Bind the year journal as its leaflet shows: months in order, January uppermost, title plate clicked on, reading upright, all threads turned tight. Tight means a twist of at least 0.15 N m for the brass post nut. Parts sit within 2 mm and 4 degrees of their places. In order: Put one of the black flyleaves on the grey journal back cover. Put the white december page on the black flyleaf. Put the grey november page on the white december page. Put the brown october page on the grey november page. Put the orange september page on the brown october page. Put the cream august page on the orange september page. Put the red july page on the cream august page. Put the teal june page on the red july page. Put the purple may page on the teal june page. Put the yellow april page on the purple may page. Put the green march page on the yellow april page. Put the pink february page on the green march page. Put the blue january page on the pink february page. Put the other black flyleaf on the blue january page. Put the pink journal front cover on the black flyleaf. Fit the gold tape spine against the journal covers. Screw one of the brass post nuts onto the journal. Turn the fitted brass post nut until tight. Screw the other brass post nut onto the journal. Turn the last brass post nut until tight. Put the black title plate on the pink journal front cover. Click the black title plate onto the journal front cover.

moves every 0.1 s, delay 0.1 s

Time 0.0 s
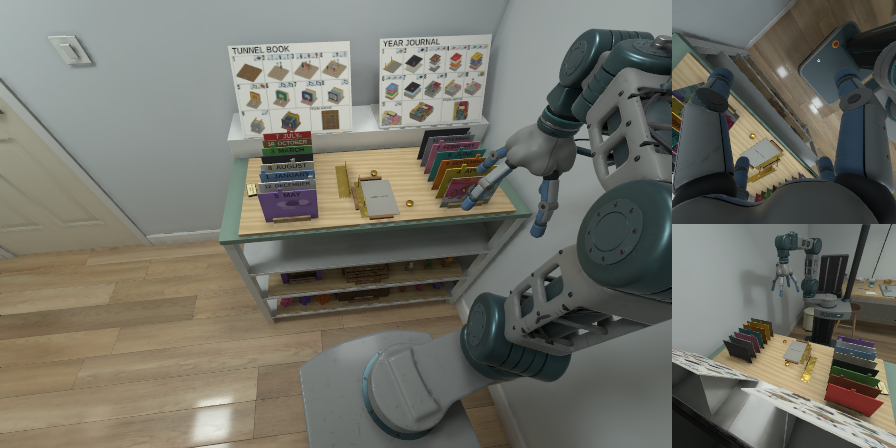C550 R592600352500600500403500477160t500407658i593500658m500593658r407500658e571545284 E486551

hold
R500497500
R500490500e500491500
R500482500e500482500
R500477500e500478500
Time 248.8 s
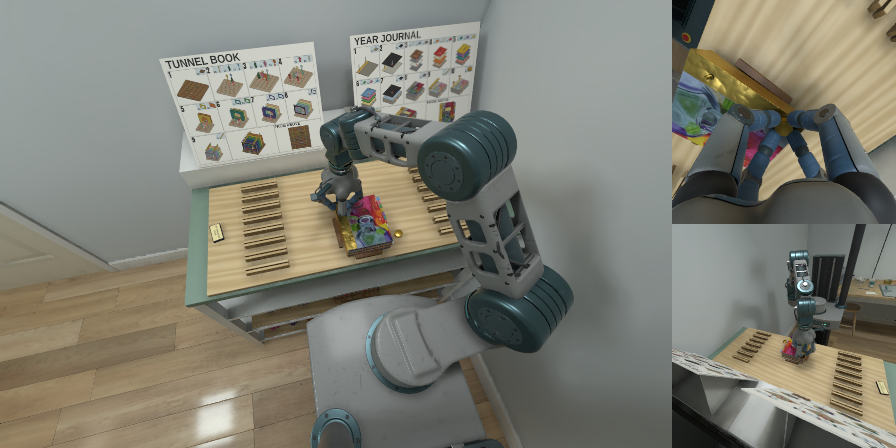C557 R504661371501600499513500599020t500480657i519500657m500519657r480500657e544565320 E490558

R500499499501559500500
R500499500500559501500
R500499500500560501500
R500499499501560500500e499505497
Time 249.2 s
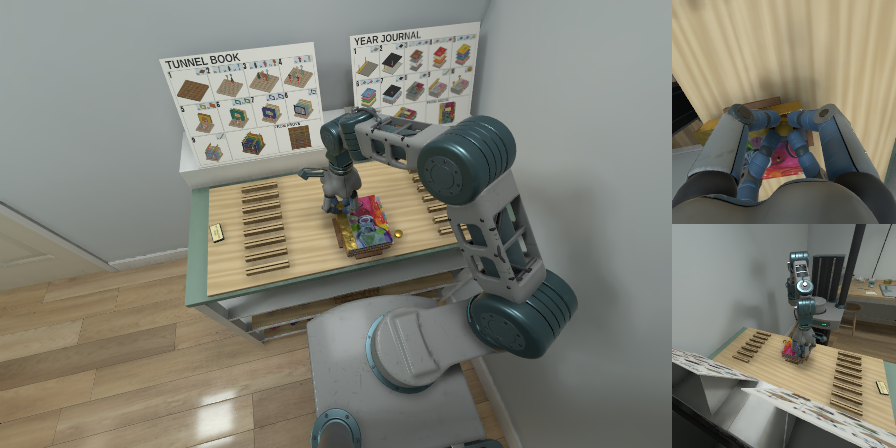C557 R504661371500600500585500553020t500481657i519500657m500519657r481500657e545565320 E490558

R500499499500559500500
R500499500500559500500
R500499500500559500500
R500499500501555500500e500504496
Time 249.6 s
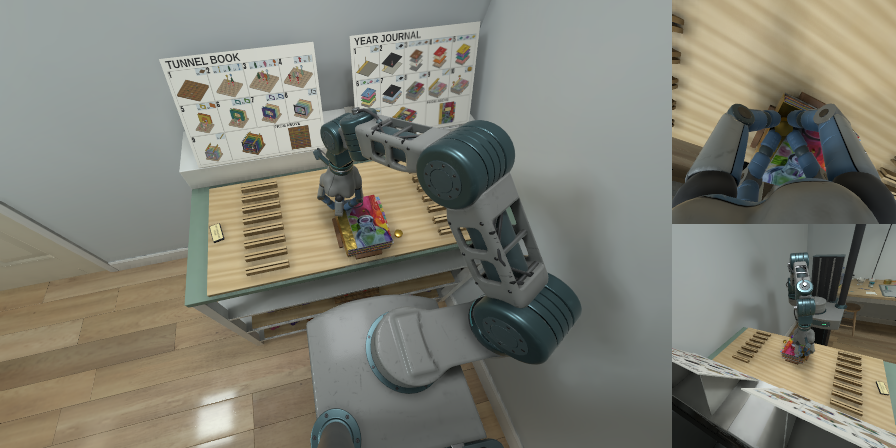C557 R504661371500600500595500468020t500481657i520500657m500519657r481500657e545567319 E490558

R500499500501535500500
R500499500500513500500
hold
R500499500500500500500
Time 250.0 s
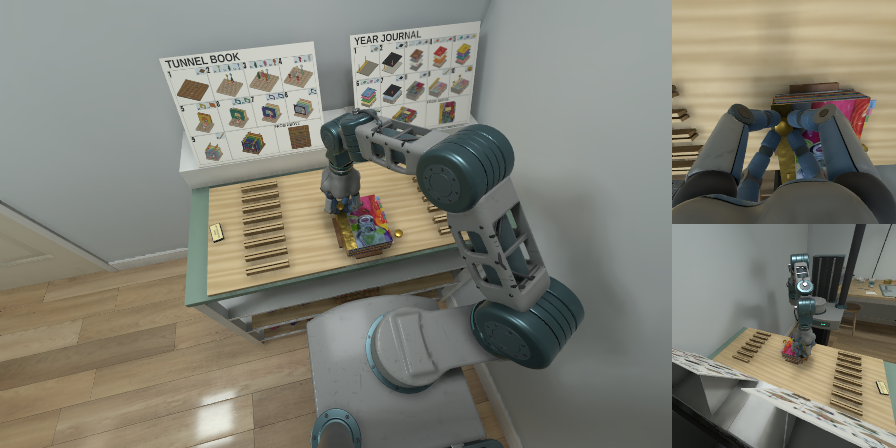C557 R504661371500600500581500441020t500480657i520500657m500519657r481500657e545568318 E490558

hold
Rt500506497i492500496m499492496r509500496
R500499500500499500500t500502499i497500499m500497499r503500499
R500499500500494500500t500499500i501500500m500501500r499500500
R500499500500474500500t500497500i503500500m500503500r497500500
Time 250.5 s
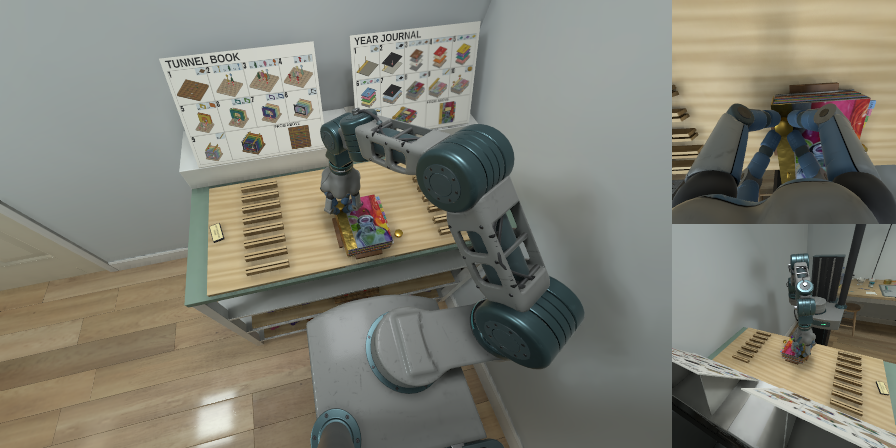C557 R504661371500600500583500443021t500480657i520500657m500520657r480500658e545568319 E490558

R500499500500453500500t500496500i504500500m500504500r496500500
R500500500500443500500
R501501500500441500500e500499501
R500500499499440500500
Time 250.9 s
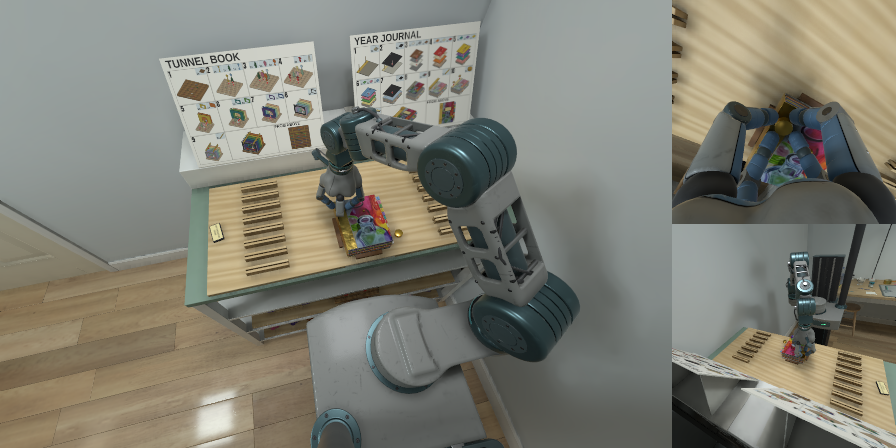C557 R504661371500600500599500517029t500476657i524500657m500524657r476500658e545566319 E490558

R500499499500441500500i501500500m500501500r499500500
R500500500500441500500e500498500
R500500500500441500500
R500500500499441500500t500499500
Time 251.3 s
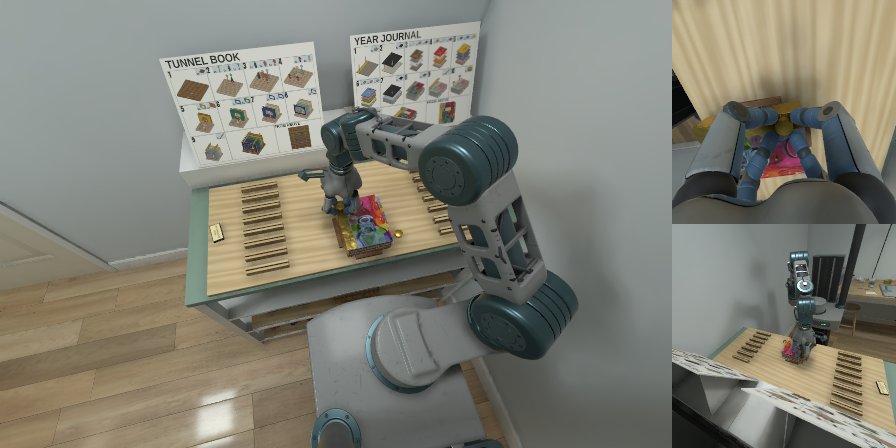C557 R504661371500600500549500587030t500476657i525500657m500525658r475500658e545565320 E490558

R500500501499441500500
R500500500500441500500e500499500
R500500500500441500500
R500500499500441500500
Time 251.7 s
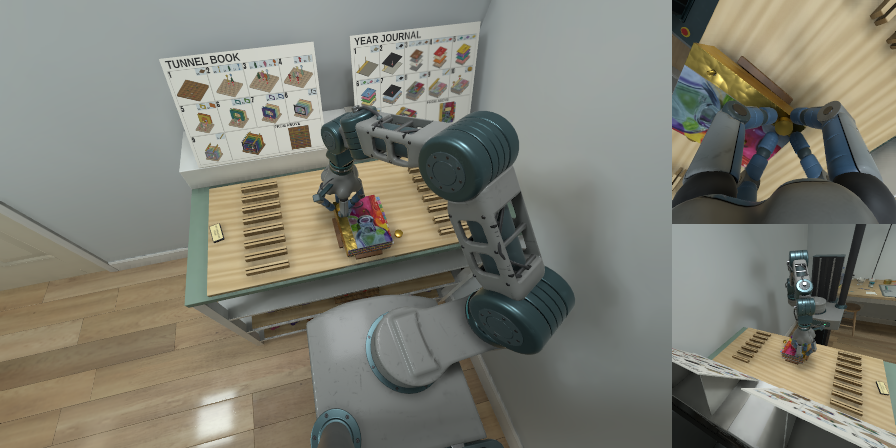C557 R504661371500600500465500593031t500475657i525500657m500525658r475500658e545564321 E490558

R500500501500441500500
R500500500500441500500e500499500
R500500499500441500500
R500500500500440500500
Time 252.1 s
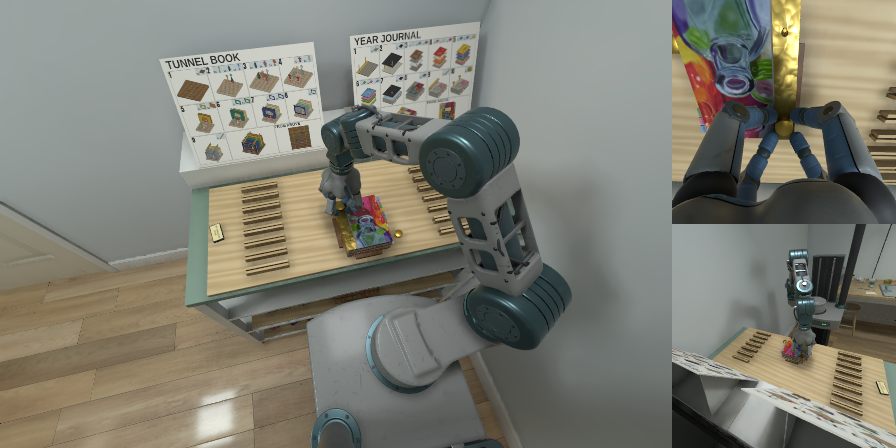C557 R504661371500600500405500532031t500475657i525500657m500525658r475500658e545563321 E490558

R500500501500440500500
R500500500500441500500e500499500
R500500499500441500500
R500500499501441500500
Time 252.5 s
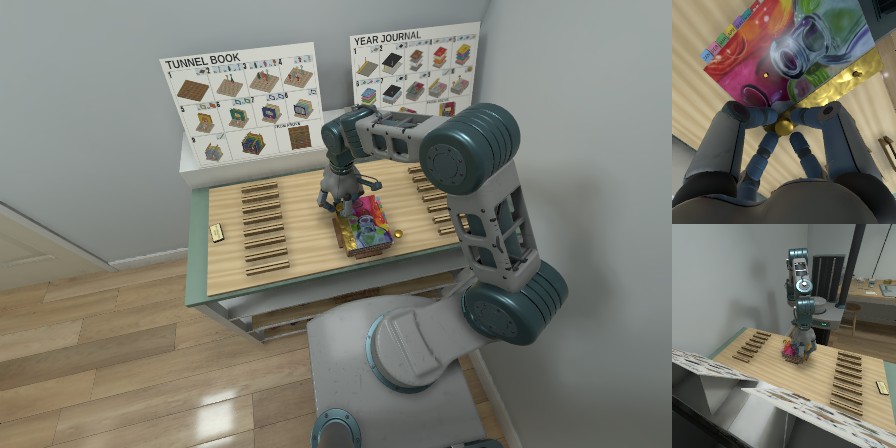C557 R504661371500600499415500447031t500475657i525500657m500525658r475500658e545562322 E490558

R499500500501441500500
R500500500500441500500e500500500
R500499500500441499500
R500499500500441500500
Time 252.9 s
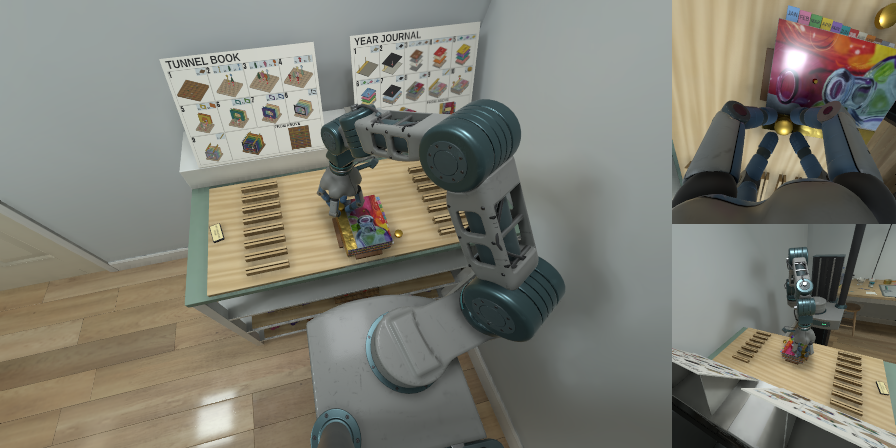C557 R504661371500600500487500401031t500475657i525500657m500525658r475500658e544561322 E490558

R500500500500445500500
R501500500500465500500
R500500500
hold
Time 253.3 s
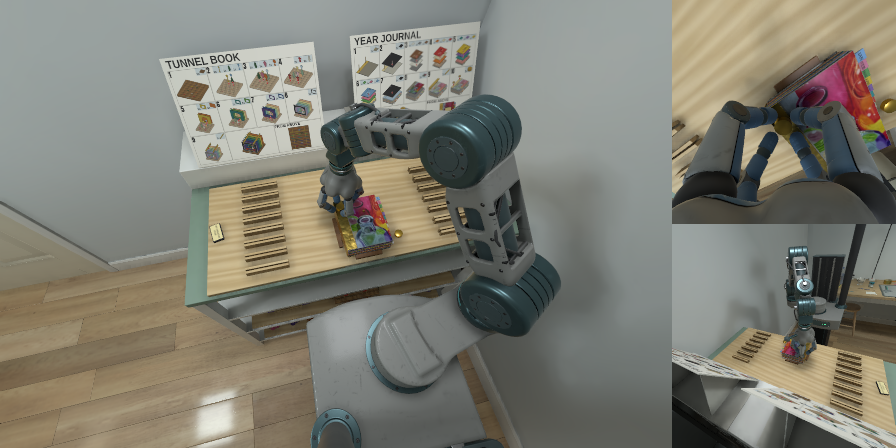C557 R504661371500600500539500408031t500475657i525500657m500525658r475500658e544560323 E490558

hold
R500500501t500505500i495500500m500495500r506500500
R500500501501506500500
R500500501501526500500t500505500i495500500m500495500r506500500e501503496
R500499500500547500500t500505500i495500500
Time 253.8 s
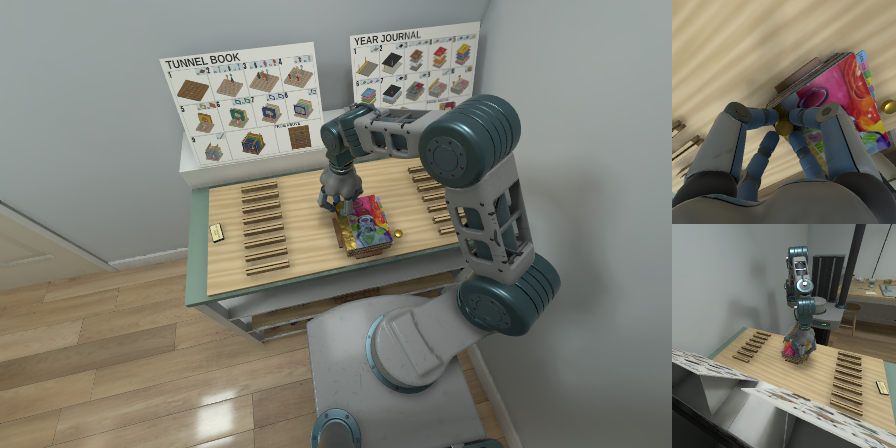C557 R504661371500600500531500405024t500479657i521500658m500522658r479500658e544561322 E490558

R500500500500557500500t500505500i499500500m500499499r501500499
R500500500500559500500t500502499i496500498m500496498r505500498
R500500500500559500500t500504498i492500496m500491496r510500496e501504497
R500500499500559500500t500506496i486500494m500485494r514500494
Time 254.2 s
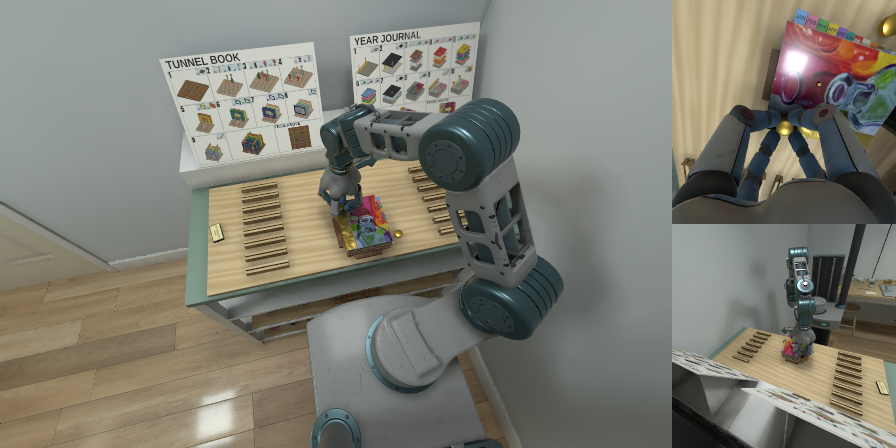C557 R504661371500600500451501413022t500481658i521500658m500522658r480500658e544562322 E490558

R500500500500559500500t500507496i486500494m500485494
R499500500500559501500m500487494
R500500500500560501500e502502498
R500500500500559500500
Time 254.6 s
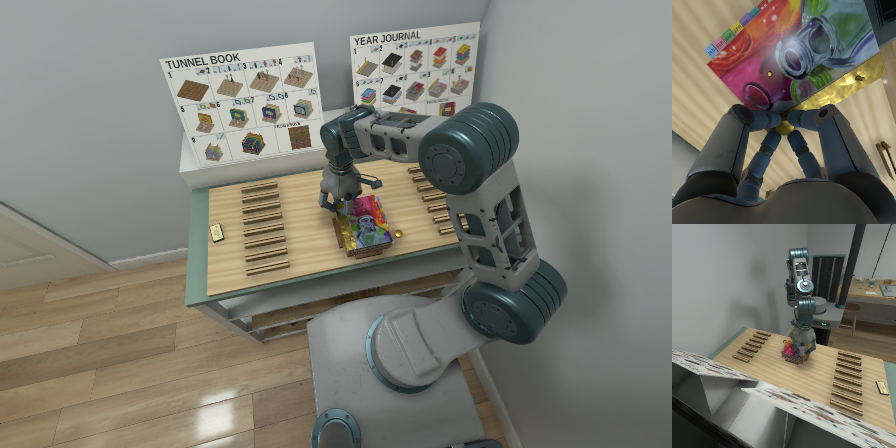C557 R504661371500600500402500483020t500481657i520500658m500520658r481500658e545562321 E490558

R499500500500559500500
R499500500500559500500e500503498
R499499500500559500500
R499500501500559501500
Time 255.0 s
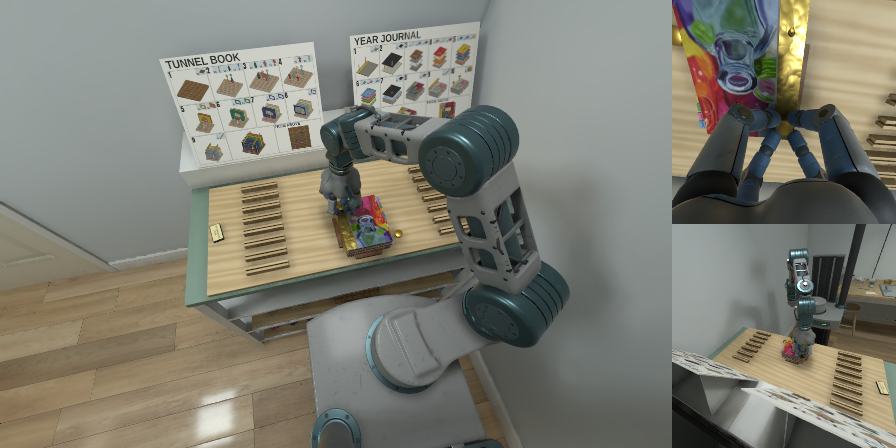C557 R504661371501600500424500565020t500481657i520500658m500520658r481500658e544563321 E490558

R499500501500559501500e501505498
R500499501501559500500
R500500501501560500500
R500500501500560501500
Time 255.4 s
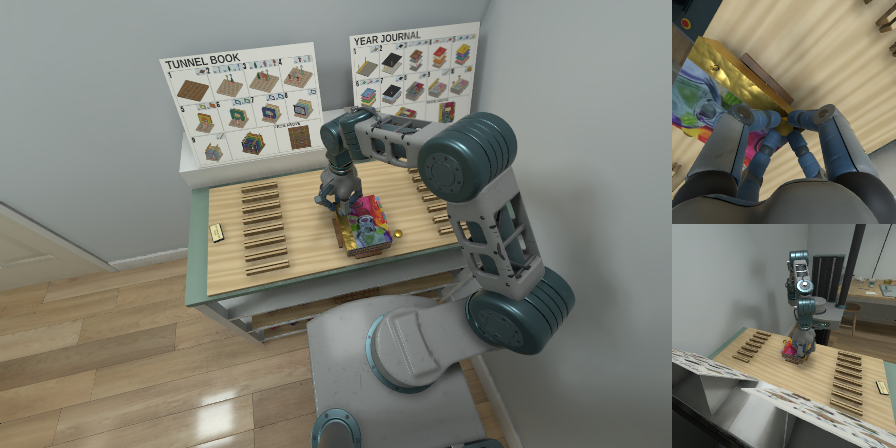C557 R504661371501600500501500600020t500481657i520500658m500520657r481500658e544565320 E490558

R500499501500559501500e501505498
R500500501500559500500
R500499501501559500500
R500499501501559500500
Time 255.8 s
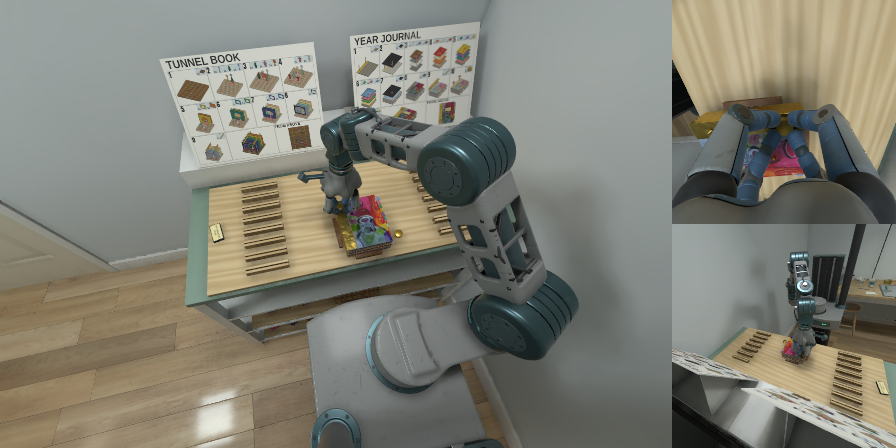C557 R504661371501600500578500563020t500481657i520500658m500520657r481500658e544566320 E490558

R500499501500560501500e502504497
R501500501500560501500
R501500501501559500500
R501500501500555500500
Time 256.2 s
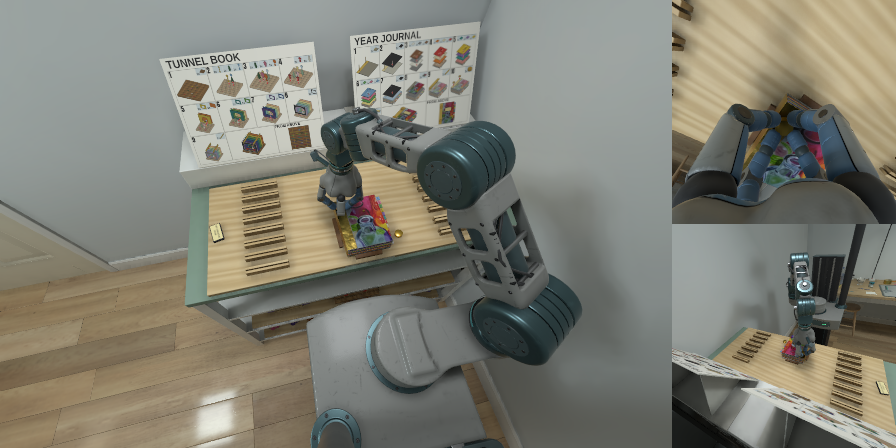C557 R504661371500600500598500480020t500481657i519500658m500520657r481500658e545567319 E490558

R500499500500535500500
R500499500500513500500
hold
hold
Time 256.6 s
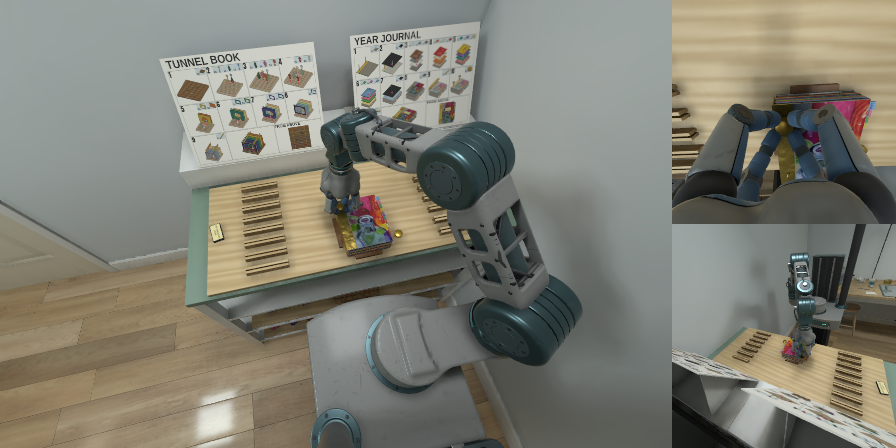C557 R504661371500600500581500441020t500481657i520500658m500520658r481500658e545567319 E490558

hold
Ri487500493r513500493
hold
R501499501
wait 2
R500499500500499500500t500505498i490500495m501491496r510500495
R500499500500494500500t500502500i497500499m500497499r503500499
R500499500500474500500t500499500i501500500m500501500r499500500e500501499
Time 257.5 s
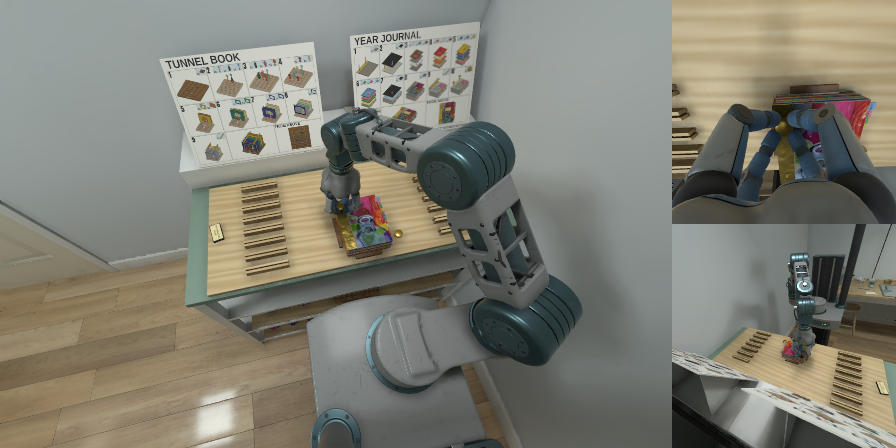C557 R504661371500600500583500445020t500481657i520500657m500520658r480500658e545567319 E490558

R500499500500453500500t500497500i503500500m500503500r497500500
R501499500500443500500t500496500i504500500m500504500r496500500
R500500500500441500500t500497500e500498501
R500500500500441500500m500502500
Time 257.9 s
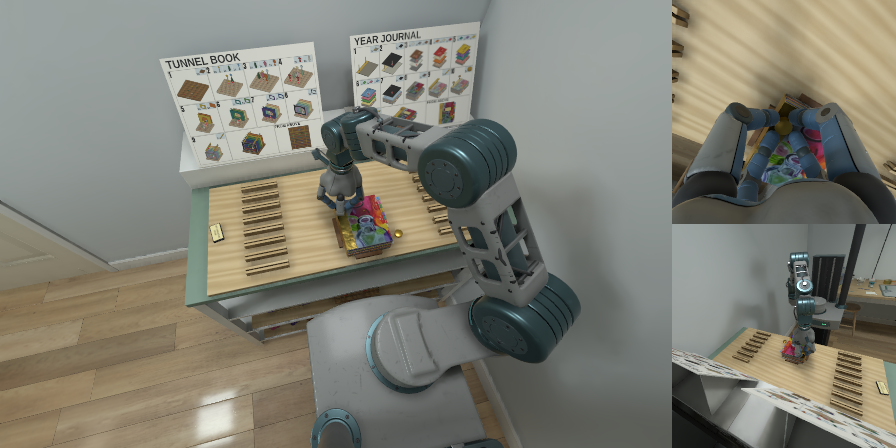C557 R504661371500600500598500518028t500477657i523500658m500524658r477500658e545566319 E490558

R500500499500441500500r498500500
R500501500500441499500t500499500i501500500
R500500501500441499500r499500499e499499501
R500500500500441500500t500499500
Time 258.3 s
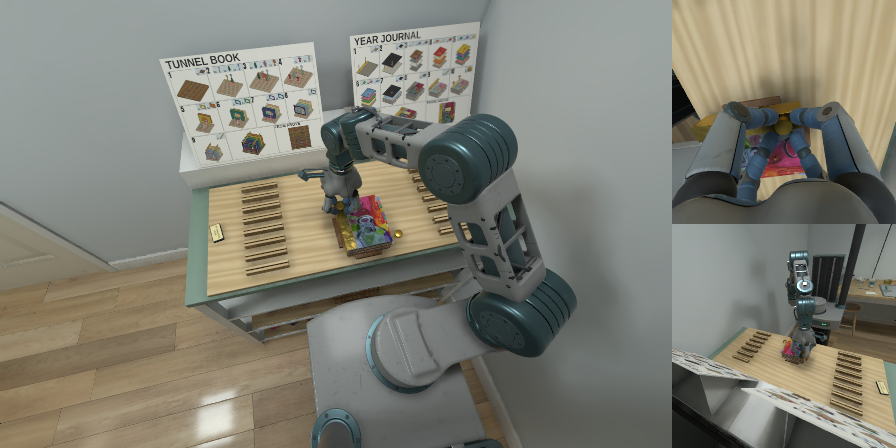C557 R504661372500600500549499587030t500476657i525500658m500525658r475500658e545565320 E490558

R500500499500441500500
R500500500500441500500e500498501
R499499500500441500500
R500499500500441499500
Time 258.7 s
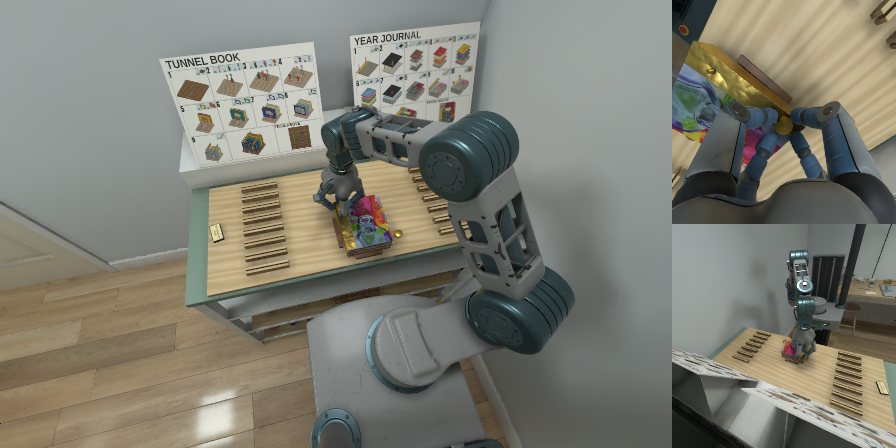C557 R504661371500600500464500593030t500475657i525500658m500525658r475500657e545564321 E490558

R500500500500441499500
R500501500500441499500e499499501
R500500500500441500500
R500499500500441500500
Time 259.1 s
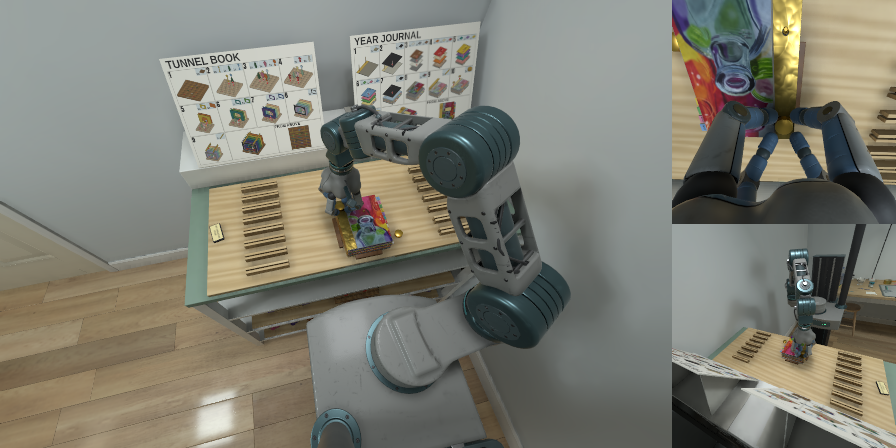C557 R504661372500600501405500532030t500475657i525500658m500525658r475500657e545562322 E490558

R500500500500441499500e499499500
R500500500500441499500
R500500499500441500500
R500500500500441500500
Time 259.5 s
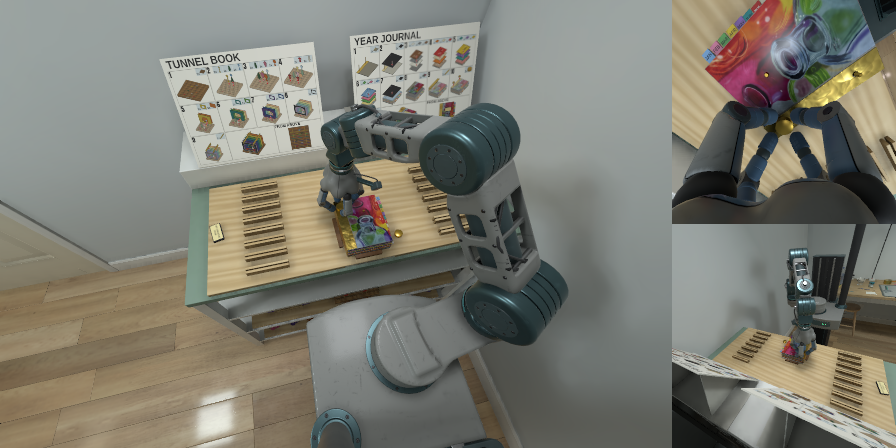C557 R504661371500600500415500447030t500475657i525500658m500525658r475500657e545561322 E490558

R500500500500441499500e499500500
R500500500500441499500
R500500500500441500500
R499500500500440500500
